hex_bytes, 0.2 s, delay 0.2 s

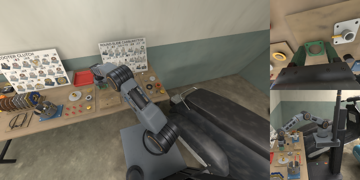R -279 632 512, 0 100 0, 96 0 27, 61. Base. Head -17 54. Camera 650, 0 80 59, 100 0 0

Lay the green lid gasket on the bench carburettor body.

800800800800800800A19800800800800800
